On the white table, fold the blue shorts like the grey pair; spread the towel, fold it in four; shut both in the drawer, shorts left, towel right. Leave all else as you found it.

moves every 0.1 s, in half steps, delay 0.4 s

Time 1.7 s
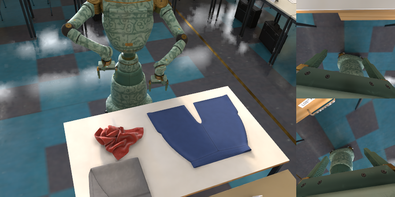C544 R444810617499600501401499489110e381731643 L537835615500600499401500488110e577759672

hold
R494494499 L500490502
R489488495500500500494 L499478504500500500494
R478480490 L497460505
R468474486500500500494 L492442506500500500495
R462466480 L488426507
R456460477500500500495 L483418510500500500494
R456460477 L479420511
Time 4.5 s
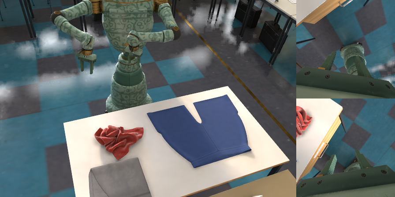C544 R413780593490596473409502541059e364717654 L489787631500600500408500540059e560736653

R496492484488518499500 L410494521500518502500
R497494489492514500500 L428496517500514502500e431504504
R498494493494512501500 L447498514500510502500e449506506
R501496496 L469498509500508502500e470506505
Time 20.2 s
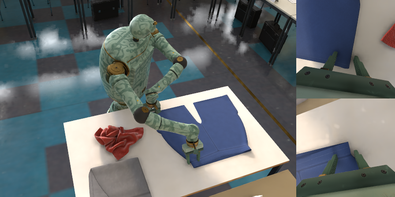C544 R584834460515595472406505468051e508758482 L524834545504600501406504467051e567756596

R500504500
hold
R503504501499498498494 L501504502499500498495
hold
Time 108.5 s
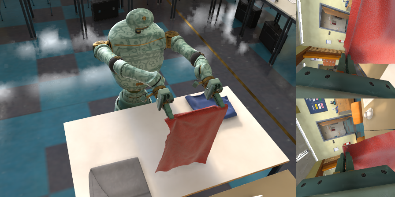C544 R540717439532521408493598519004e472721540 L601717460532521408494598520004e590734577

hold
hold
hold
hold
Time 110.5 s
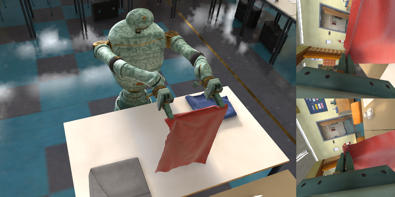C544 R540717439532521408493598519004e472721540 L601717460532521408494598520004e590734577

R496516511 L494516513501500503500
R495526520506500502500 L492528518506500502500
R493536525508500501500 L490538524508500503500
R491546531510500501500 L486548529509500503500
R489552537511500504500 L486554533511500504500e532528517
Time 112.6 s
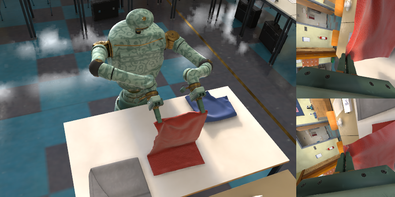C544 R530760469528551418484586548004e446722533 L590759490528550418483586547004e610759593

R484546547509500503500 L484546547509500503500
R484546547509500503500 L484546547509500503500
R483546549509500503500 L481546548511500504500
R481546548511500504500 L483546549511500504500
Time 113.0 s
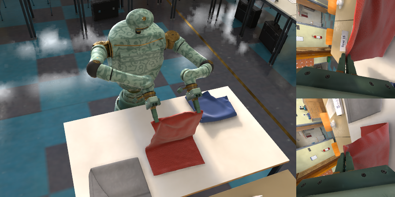C544 R527770479527557422482582554004e442723532 L587770500527556422481583553004e613763598

R483544549509500505500 L483544549509500503500
R483544549509500505500 L482544551509500503500
R483542549509500503500 L482544551511500504500
R483542549509500503500 L483544549509500503500
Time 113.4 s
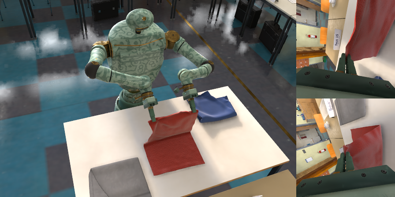C544 R523780489526562426480578559004e440725532 L584780510525562426479578558004e615767603

R482542551509500503500 L483542549510500501500
R482542551509500503500 L482542551510500501500
R480542550508500503500 L484540552508500503500
R482540551508500503500 L482540551508500503500e507508522
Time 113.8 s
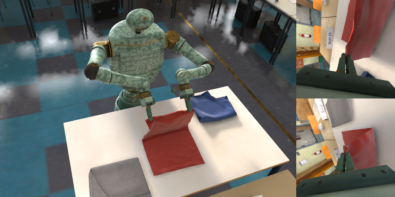C544 R520789499524567430478574564004e439727531 L580789520523567430477574563004e617771608

R482540551508500503500 L482540553508498503500
R482540551508500503500 L482538553508498503500
R482540553508500503500 L482540553509500503500
R482538553508500503500e521500501 L484538552509500503500
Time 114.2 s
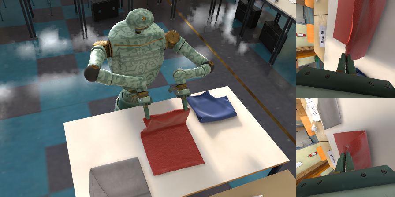C544 R516798509523572434477570568004e439730530 L576798530522571434477570567004e618774612

R482540553508500503500e530490504 L482540553508500503500
R482540553509500505500e535486504 L482538553508500503500
R482540553509500505500e540484506 L482540553508500503500
R482540553508500503500e548482508 L482540551508500503500
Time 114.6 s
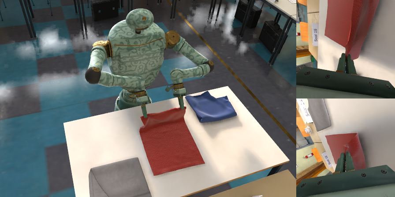C544 R512806520522575438476566571004e440734530 L573806541521575437475566571004e619777617

R484538552508500503500e555482513 L482538551508500503500
R482540553508500503500e559484514 L482538551508500503500
R484536547508500503500e556486515 L484536547508500503500
R486530542506500502500e554490516 L486532542508500503500
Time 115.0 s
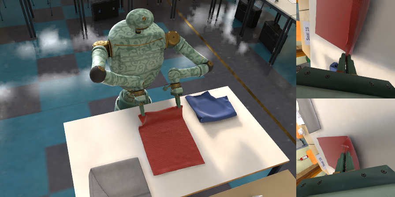C544 R509815531520579442474562574004e447731531 L569815552520578441474562574004e619781622

R489522530506500502500e540490514 L489522530
R492516523e528494510 L493514521504500501500
R495508513e515498505 L496508511
R496502505501500503500e504500501
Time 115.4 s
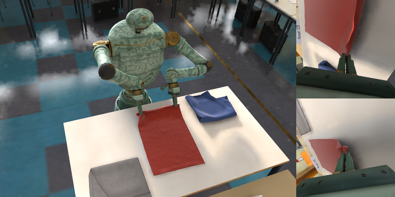C544 R505823541519581445474558577004e459728533 L565823562519581445473558577004e619784627

Re498498499 L499500502
hold
hold
hold
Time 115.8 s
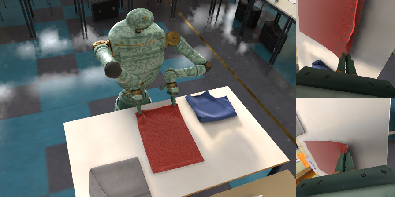C544 R504827546519582447474557578004e466727536 L564827567518583447472556578004e618786629

R502502501 L498502499
R501502503
hold
R499500502
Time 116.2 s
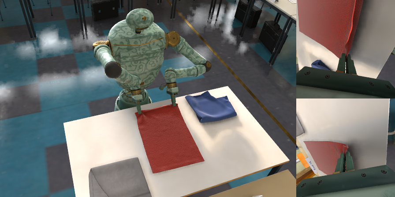C544 R503827546518583447473556578004e466727536 L564827567518583447472556578004e618786629

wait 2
R500500500500500500510 L500500500500500500510
R500500500500500500508 L499500502500500500508
R499498502502500501497
R499498502
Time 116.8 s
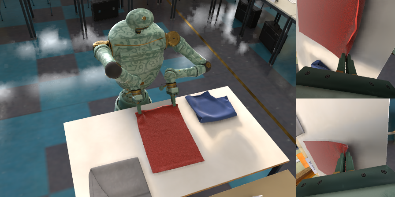C544 R504827546518583447473556578004e467727536 L564827567518583447472556578004e618786629

L500498500
hold
hold
hold
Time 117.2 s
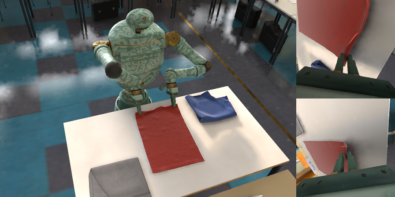C544 R504827546518583447473556578011e467727536 L564827567518583447472556578012e618786629

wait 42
R500500500498500499511 L500500500500500500510
hold
hold
hold
hold
hold
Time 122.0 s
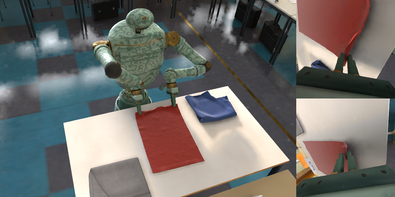C544 R504827546518583447473556578017e467727536 L564827567518583447472556578021e618786629

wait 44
R499498502503500499500 L499498502503500499500
R499496504506500500500 L499496504504500499500
R495496509511500504503e484486497 L497496509510500501503
R493498514515500505500 L497498516515502505500
R493500521519500507506 L495500521519500507508
R490500528523500508500 L490500528523500508500
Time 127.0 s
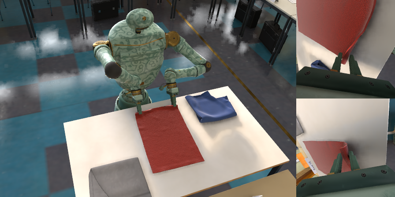C544 R504827546518583448473555579022e466727536 L564827567518584448472555579022e618786629

R488500534525500509504 L486500535525500509504
R486498540526498509500 L486498540526500509500
R485496543526498509503 L487496544526500509504
R484492547525500509500 L484492545527500507500
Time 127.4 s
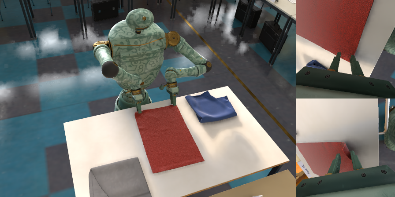C544 R502827550514590458471544585031e462726535 L563827571515589458471545584030e619785627

R486486542525500509504 L486488540525500507503
R488480528521500507500 L491478526521500507500
R496466511517500506500 L495464513517500506500
R500448500513500505500 L500448500513500505500
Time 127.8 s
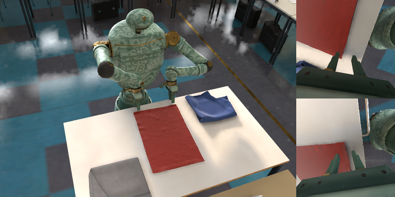C544 R499826558509597476468526591038e457725533 L560826579508596475469526591038e619782625

R503438492511500504504e466450512 L503438492511498504505e507472479
R502436488509500503500 L504436489509498503500e509448469
R501442485508496503500 L506442487508496501500e509440469
R498450482505488504500 L510450484506488500500
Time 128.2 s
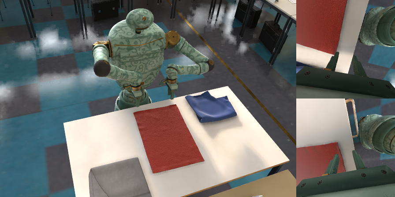C544 R498821563504599489468511594042e452723533 L558821584504599489468512594041e621777621

R493456478501482503500 L510456484504482501500
R485460476501480503500 L513460486502480501500
R476462471502480501500 L515462486502480501500
R471464469502482501500 L518462485502480501500
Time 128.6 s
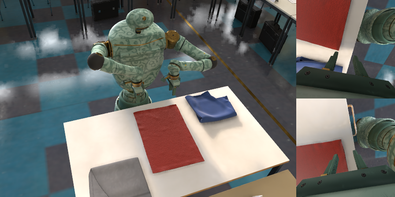C544 R498808560502600496466505594046e444713536 L559808581502600495466506594046e622767615

R466466465501482503500 L520464484502480501500
R461466461501480503500 L522468484502482501500
R455470459501480503500 L525472483502482501500
R449474457501480503500 L527474482502480501500
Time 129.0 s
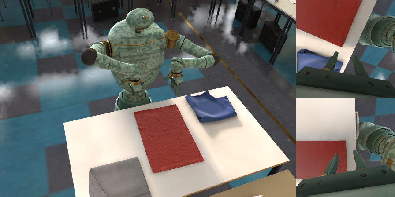C544 R495800555502600498452503588046e436708538 L562800578502600497452503588046e624759613

R450478455501482503500 L527476482502480501500
R451482458501484503500 L527482484502484501500
R459488465499488502500e454514511 L522488486502488501500
R469492472499490502500e465520505 L516492491500490500500
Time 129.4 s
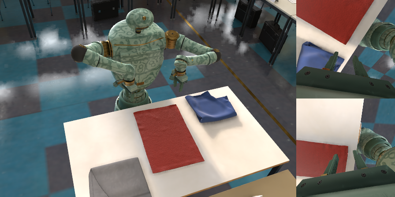C544 R486793547501600499440501580046e423706542 L567793575501600499441502580046e625753615

R481496483 L510496495500494500500
L505498498
R498498499
hold
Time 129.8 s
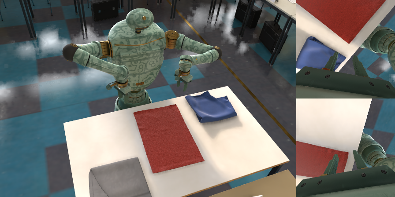C544 R477790539501600500432500573046e411707545 L572790571500600500432500573046e626749617

hold
B500499503
B500494510
B499487521
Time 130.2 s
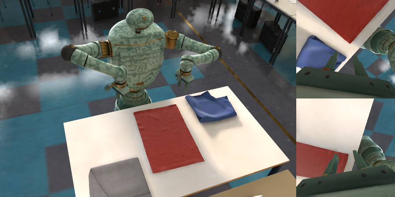C544 R475789537500600500431500572046e408709545 L573790571500600500431500572046e627749617

B499481533
B500475544
B500469554
B500463562
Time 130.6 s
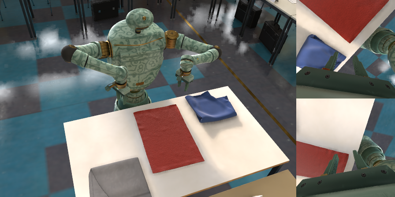C544 R476789536500600500430500571046e408709544 L573790572500600500429500571046e626749618

B500459569
B500456575
B500454579
B501453581
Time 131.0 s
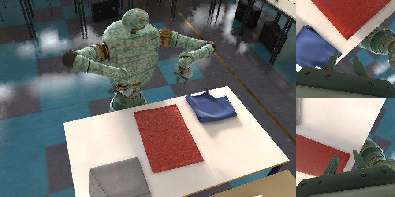C544 R480789532500600500421500561046e412708532 L572790580500600500420500561046e619749632

B501453581
B501454580
B500455576
B500458571
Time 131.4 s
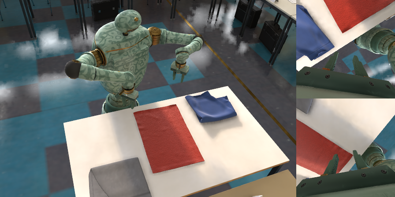C544 R488789525500600500409500542046e421708511 L567790593500600500409500542046e602749653

B500462564
B500468556
B500473547
B499479536
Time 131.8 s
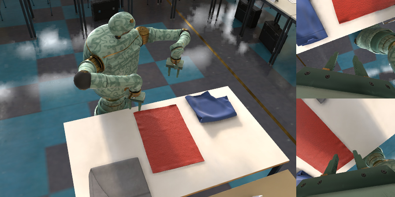C544 R498789521500600500402500520046e436708491 L559790604500600500402500520046e580749671

B499486525
B500492513
hold
hold
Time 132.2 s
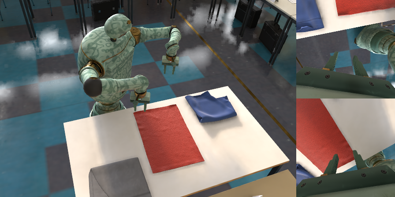C544 R505789519500600500400500505046e450709479 L553790611500600500400500504046e561749681

hold
L497498499
R502500490 L492500488
R505500478497498499500e491512491 L486500476500498500500
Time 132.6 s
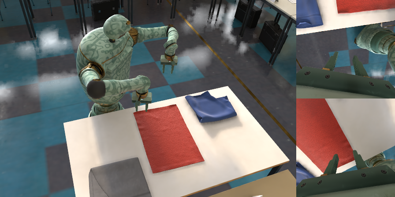C544 R507789518500600500400500501046e454708476 L551790612500600500400500501046e555749683

R507500463495496498500e486522484 L478500457499494498500
R508500452495494498500e480526481 L471502443501494497500
R512502441494492496500e478526482 L464502433501494497500
R514502436492492497500e480520485 L461504428499492498500
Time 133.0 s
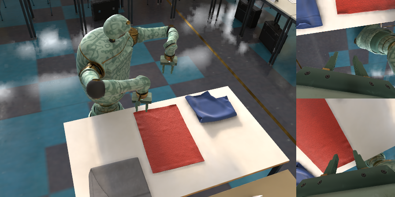C544 R507789517500600500400500501046e454709476 L550790611500600500400500501046e556749682

R514504436492492497500e482524486 L459508427499490498500
R514504436492492497500e482526486 L460510428499492498500
R515506438491492495500e485514492 L460510430499492498500
R516506440491492495500e488514493 L460510433499492498500
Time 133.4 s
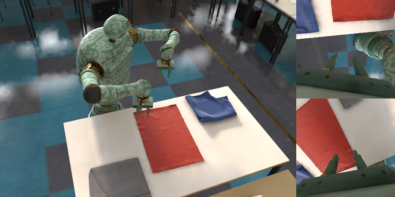C544 R509790506502600496400502496046e450714473 L544790598502600501400502496046e560748669

R517506441491492495500e491524491 L460514439499492498500
R515508442492492497500 L461516441499492498500
R514512445492492497500 L462516443499490498500
R516510448491492495500 L462516447497490499500
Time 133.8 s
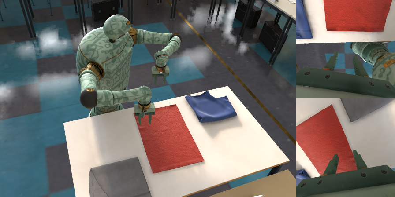C544 R512791493505599491401504490046e446718470 L536792583503600501401503490046e562747651

R514512449491492495500 L462520452497492499500
R515512451491492495500e497522493 L463520454499492498500e482516442
R515514451491492495500e499524494 L463522458499492498500
R515516453492492497500e497518495 L463522460499492498500
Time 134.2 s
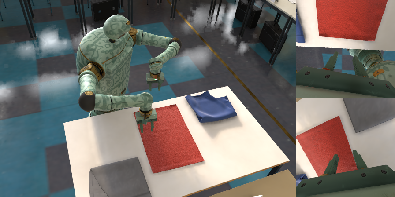C544 R516793481507599486401505484046e444722469 L527796570504600502402504483046e560747634

R514514456492492497500e504510498 L462522467499492498500
R515516457491492495500 L463524469498492496500
R514522460494494496500 L465528472
R513530461495498498500 L464530475
